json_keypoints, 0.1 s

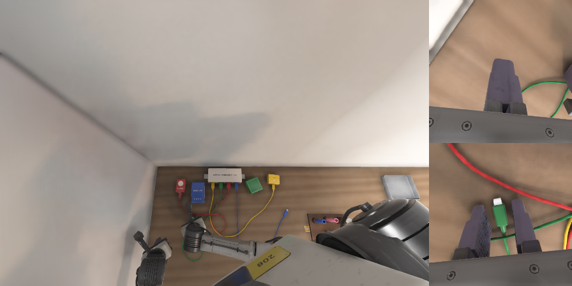R 204 87 18, 28 -2 -96, -6 -100 0, 28. L 199 237 87, 34 2 -94, 4 -100 0, 0. Base. Head -29 69. Camera 209 -27 896, 32 -17 -93, -48 -88 0
{"right": {"points": [170.6, 89.3, 133.2, 205.3, 111.0, 17.9, 202.3, 63.3, 17.9]}, "left": {"points": [158.5, 235.3, 200.1, 199.7, 227.4, 87.2, 198.9, 247.3, 87.3]}, "base": [0.0, 0.0, 0.000], "head": [-0.498, 1.200]}

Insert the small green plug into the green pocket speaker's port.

{"right": {"points": [165.6, 89.2, 132.6, 200.2, 110.8, 17.3, 197.2, 63.2, 17.3]}, "left": {"points": [158.5, 235.3, 200.1, 199.7, 227.3, 87.2, 198.9, 247.3, 87.3]}, "head": [-0.496, 1.200]}
